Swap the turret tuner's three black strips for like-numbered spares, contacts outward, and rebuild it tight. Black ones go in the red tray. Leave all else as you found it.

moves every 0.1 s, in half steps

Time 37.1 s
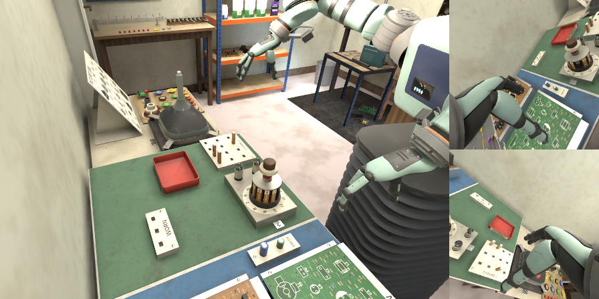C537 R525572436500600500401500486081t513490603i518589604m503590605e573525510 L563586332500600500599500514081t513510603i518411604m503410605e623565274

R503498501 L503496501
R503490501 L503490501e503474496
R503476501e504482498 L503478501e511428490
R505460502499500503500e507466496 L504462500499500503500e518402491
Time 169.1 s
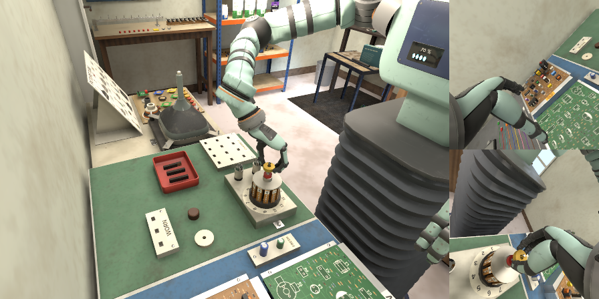C537 R530606380500600500586500450020t513522604i520553605m505556605e524548458 L565563299500600500590500543081t513510603i518411604m503410605e646521262

R501510502
R503502501
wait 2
Rt499508498i499497499m501496498
Rt500503500i500499500m500499500
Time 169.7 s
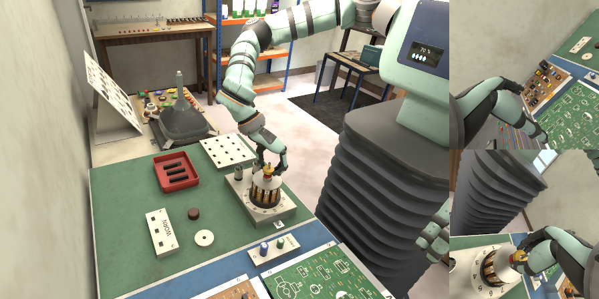C537 R530609380500600500586500450021t513521605i520553605m505555605e524549458 L565563299500600500590500543081t513510603i518411604m503410605e646521262

R499500498t500499500i500501500m500501500
R498504496t500499500i500501500m499501500
R508504494t500499500i500502500m500502500e498498492
R520500492t500498500i500502500m500503500
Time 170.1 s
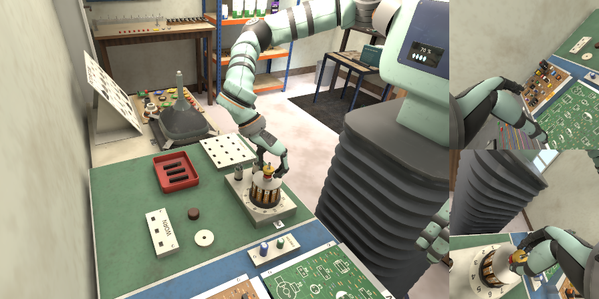C537 R531610379500600500586500450028t514516605i520555605m505557605e524549456 L565563299500600500590500543081t513510603i518411604m503410605e646521262

R530496507t500498499i500504500m500504500
R530498527
R497498538t500505499
R460496532t500504500i500503500m500501500
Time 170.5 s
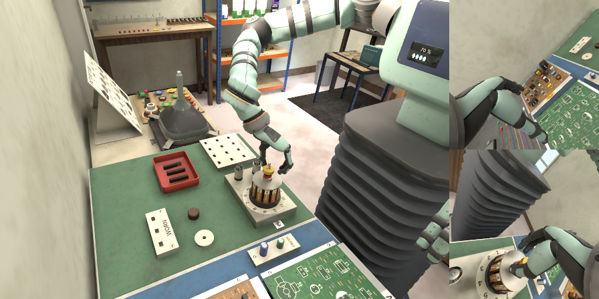C537 R531610384500600500586500450032t513515604i520559605m505561605e525548461 L565563299500600500590500543081t513510603i518411604m503410605e646521262

R457496504
R470498473m501501500
R470498459m500494499
R472498458m499491499
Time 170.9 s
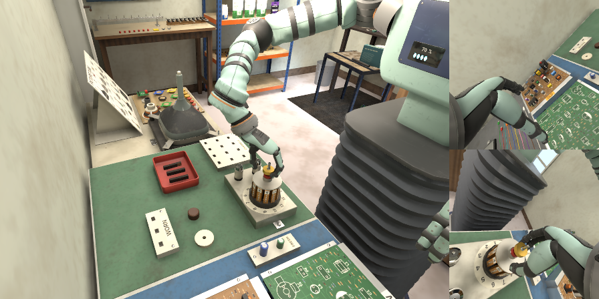C537 R525609379501600500587499450037t513517604i522569606m506564606e524548456 L566563299500600500590500543081t513510603i518411604m503410605e645521262

R505498461i497493499m499492498
R544498471i497491499m500498500
R546496501t499500500i499497500m500501500
R532496531i500500501
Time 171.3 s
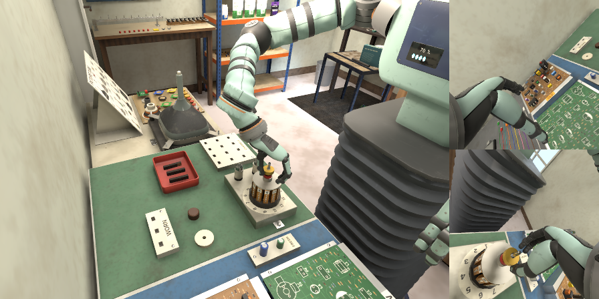C537 R531610375500600500586500450033t509515604i519561605m505561605e524549453 L565563299500600500590500543081t513510603i518411604m503410605e646521262

R529496544i501501500
R527498544t506504500
R497498542t509509500
R460498532t505508499
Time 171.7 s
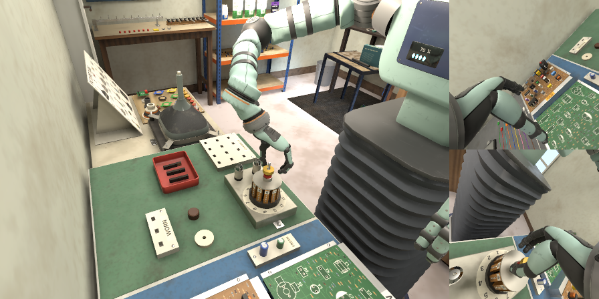C537 R531610384500600500586500450032t513517604i520561605m505561605e525548461 L565563299500600500590500543081t513510603i518411604m503410605e646521262

R456498502500500500500t501502500
R472498472t499500500
R472498458
R472498458t499499500m499491499
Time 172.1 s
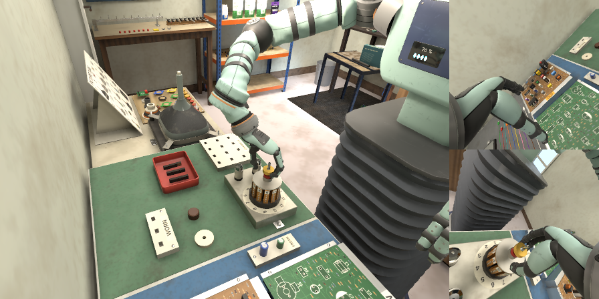C537 R526610380501600500587499450036t513518604i522567605m506566606e524549456 L566563299500600500590500543081t513510603i518411604m503410605e645521262

R505498461i498493500m500493499
R542498472i498491500m500499500e498500483
R546496501i499497500
R532496531i499500500m500502500
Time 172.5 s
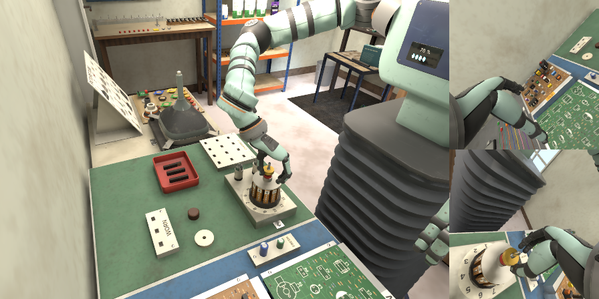C537 R531610375500600500586500450033t509515604i520560605m505561605e523549453 L565563299500600500591500543081t513510603i518411604m503410605e646521262

R529498544i500501500
R528498546t506504500
R497498542t509509500
R458498533t505508500
